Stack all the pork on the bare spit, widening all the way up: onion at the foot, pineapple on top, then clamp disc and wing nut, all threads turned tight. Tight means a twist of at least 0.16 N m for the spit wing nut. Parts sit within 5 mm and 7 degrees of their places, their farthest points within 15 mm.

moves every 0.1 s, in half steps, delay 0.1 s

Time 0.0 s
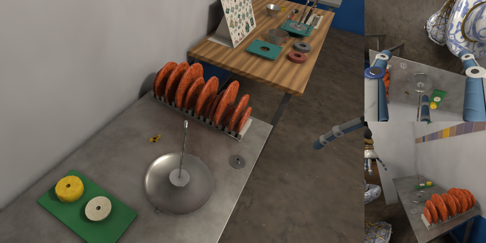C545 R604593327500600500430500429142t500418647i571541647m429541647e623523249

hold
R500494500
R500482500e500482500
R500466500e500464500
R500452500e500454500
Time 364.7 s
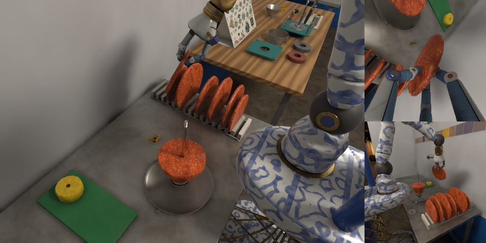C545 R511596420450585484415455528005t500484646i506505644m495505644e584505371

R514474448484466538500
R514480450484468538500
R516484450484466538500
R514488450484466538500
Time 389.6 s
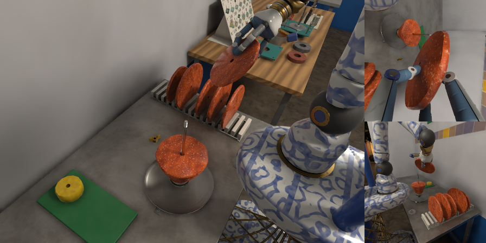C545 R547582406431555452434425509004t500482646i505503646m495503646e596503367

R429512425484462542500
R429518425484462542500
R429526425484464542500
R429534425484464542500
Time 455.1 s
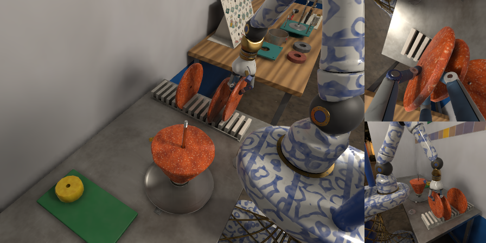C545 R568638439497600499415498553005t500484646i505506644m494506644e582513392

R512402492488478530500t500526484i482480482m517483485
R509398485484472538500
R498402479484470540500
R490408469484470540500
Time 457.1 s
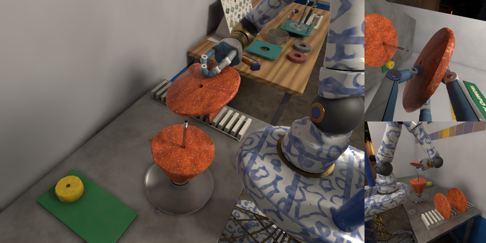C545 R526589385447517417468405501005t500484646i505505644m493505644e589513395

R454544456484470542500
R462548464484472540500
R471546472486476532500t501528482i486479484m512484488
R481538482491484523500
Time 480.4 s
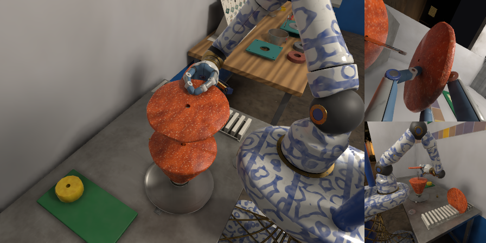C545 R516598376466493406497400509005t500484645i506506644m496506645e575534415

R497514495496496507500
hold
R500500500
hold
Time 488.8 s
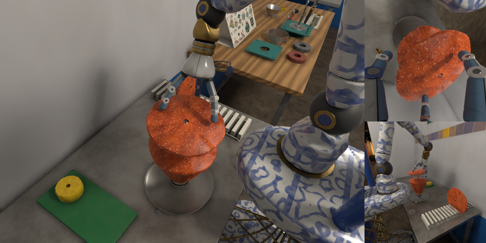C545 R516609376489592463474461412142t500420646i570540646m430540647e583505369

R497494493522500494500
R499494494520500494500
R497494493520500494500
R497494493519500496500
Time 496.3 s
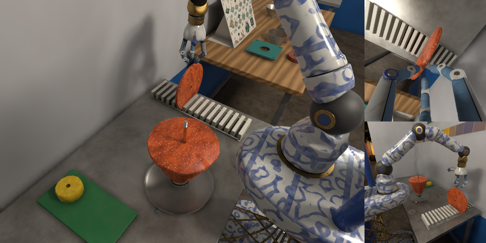C545 R522624469500600500416500555025t500479647i518510646m482510646e561531405

R502514502
R502526502
R502538502
R500550500
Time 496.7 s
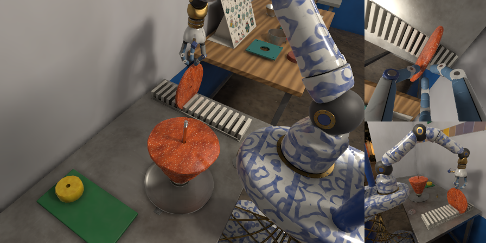C545 R522628469500600500416500555025t500479647i518510646m482510646e561532406

R500556500
R500558500
R500552500
R500542498
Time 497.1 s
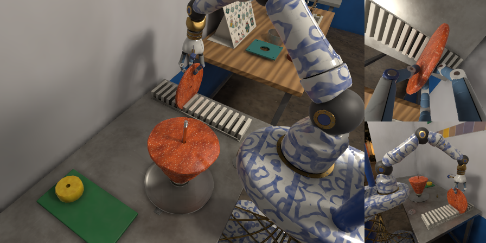C545 R522640469500600499416501555025t500479647i518510646m482510646e559537409

R500530498
R502518498
hold
R500500502
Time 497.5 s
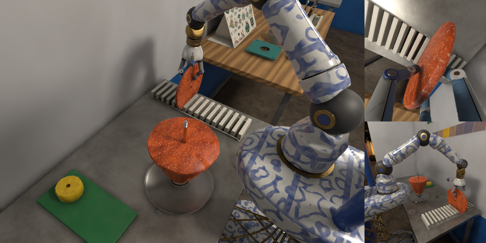C545 R522645469500600500416500555025t500479647i518510646m482510646e558540410

Rt500503500i498499500m502499500
R500500500t500505500i496498500m504498500
Rt500505500
Rt500505500i496498500m504498500
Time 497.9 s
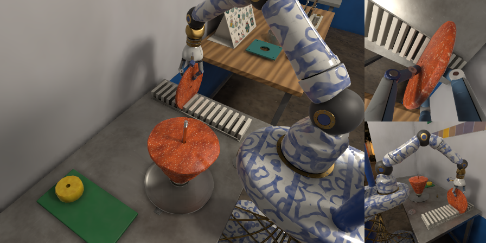C545 R522646469500600500416500555020t500482647i516509646m484509646e558540411

Rt500500499i496498500m504497500
Rt500499500i496497500m500499500
Ri495497500m499500500
Ri495497500
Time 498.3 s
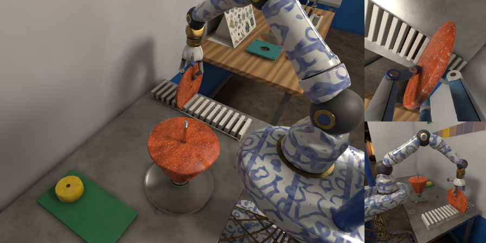C545 R522645469500600500416500555017t500482647i513508647m486508647e558540411

Ri495496500
Ri494496499
Rt500507497i493495495m507496496
Rt500516492i483489487m518489489
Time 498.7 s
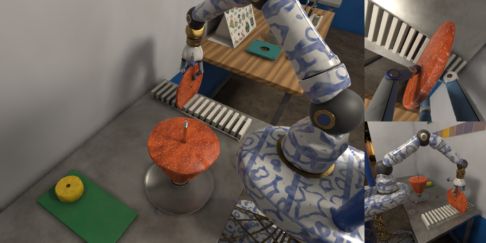C545 R522645469500600500416500555015t500481647i509506648m485509647e558540411

Rt500525486i475484478m527484481
Rt500526485i476482478m523485482
Ri478482480m520486484
Rm519486485
hold
Ri479481480m518485485
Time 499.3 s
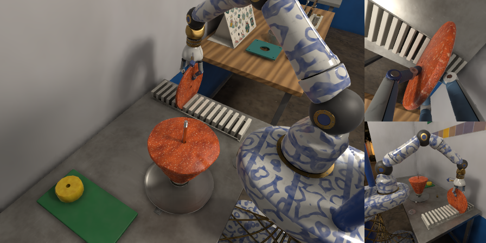C545 R522646469500600500416500555005t500484646i504505645m493506643e558540411

hold
hold
Ri480480480
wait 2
R500492500t500524486i481480481m517484486
R500484500
R500472500
R500460498
R502444498500498502500
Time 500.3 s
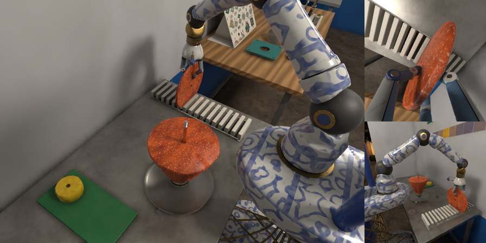C545 R522643469500600500416500555005t500484646i504505645m493505643e558539410

R505434495499496506500t500525485i482479481m516484486
R509424487495490515500
R511414478491484523500
R516406469488476530500
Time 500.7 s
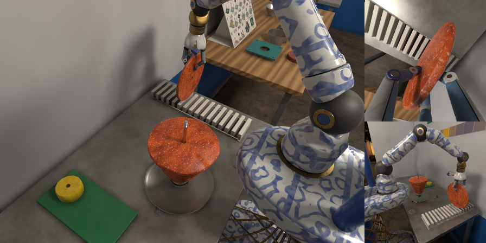C545 R523631468495600498414497552005t500484646i505505645m493505643e563532407

R519406457485472536500
R517410446484470540500i483479482m515484487
R515414436484470540500
R510422427484472538500
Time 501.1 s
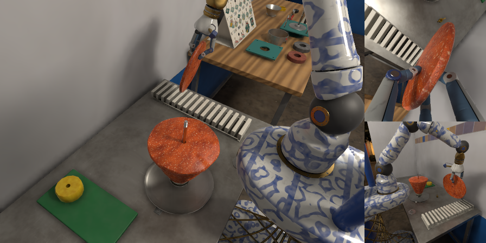C545 R525613459473595487409479537005t500484646i505505645m493505643e578521402

R507428422485472536500
R504434415484470538500
R505442413482470539500t500526484i484478483m514485488
R502450409482470541500
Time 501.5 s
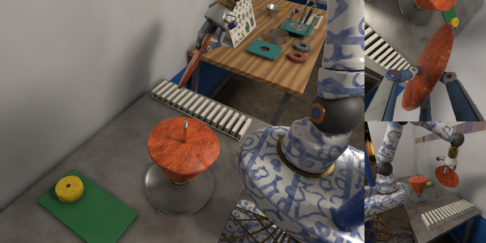C545 R526598443453584471412458521005t500483646i505505645m493505643e589513395

R500458408482468541500
R498466406484468542500i484478482m513485488
R496472407482468541500
R494478407481468543500
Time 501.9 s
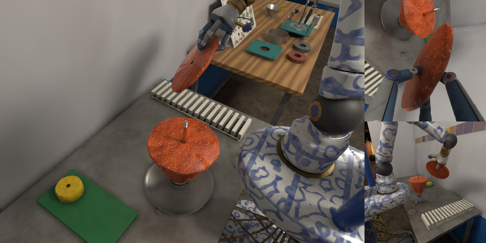C545 R525589423441564451424436509005t500483646i505504645m493504643e594510389

R491486409481468543500m512485489
R490494408481468543500i485477482
R487500410481466543500
R484510413481466543500
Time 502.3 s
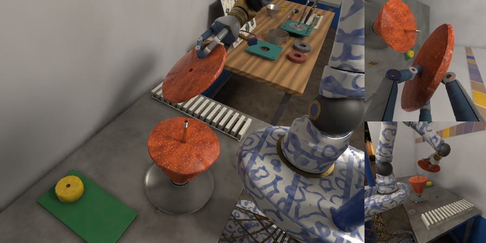C545 R523585403438540432444417502005t500483646i505504645m493504643e595511391

R483518419481468543500
R482528427481470543500
R482536435484470542500i486477483m511485490
R481544451484470542500
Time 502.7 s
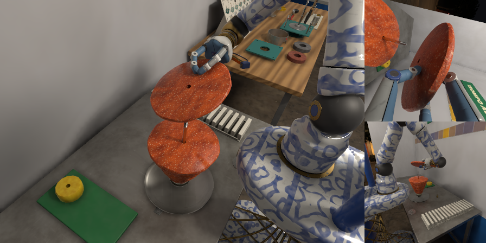C545 R520588386448514416471404502005t500483646i505504645m493504644e593519404

R483548464484470540500
R486546477486476532500
R489540484489482524500
R494526491495490515500t500527484m511484489
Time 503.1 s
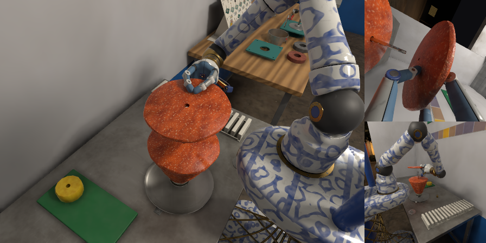C545 R517597378466492406497400509005t500483646i505504645m493505644e585538421

R497514495496496507500
hold
hold
hold
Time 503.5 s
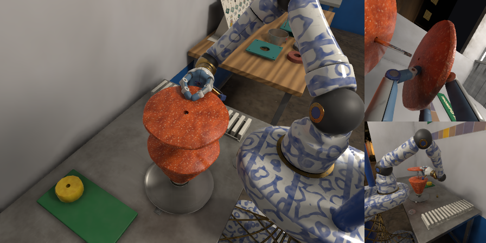C545 R516601376472488405503401512005t500483646i505504645m492505644e581545425

Rm510483489
hold
hold
R502502500
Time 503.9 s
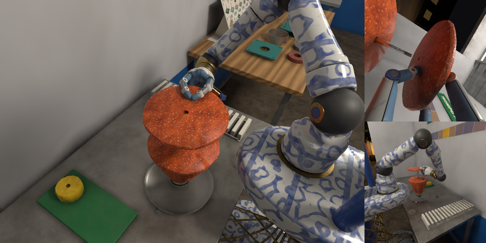C545 R516601376471488405503401511005t500483646i505504645m492505644e582544425

R502506500498498502500
R502510500495500503500
R504514501493500505500
R504516501493500505500i486478484m510482489
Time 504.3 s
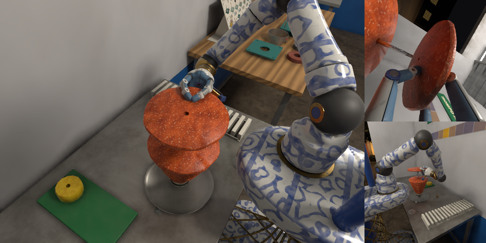C545 R516603376472487405504401512005t500483646i505504645m492505644e581546426

R504516501495500505500
R502514500
R502512500
R500508498502500498500
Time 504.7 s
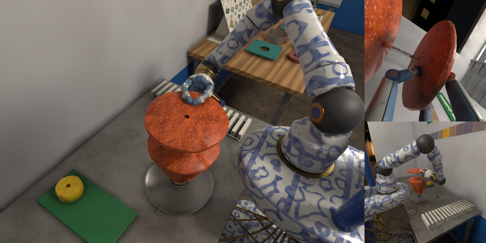C545 R517606377472484405507401515005t500483646i504504645m492504644e581551428

R500502498507500497500
R500500498515500495500m509481489
R500500500522500494500
R498502498524500494500
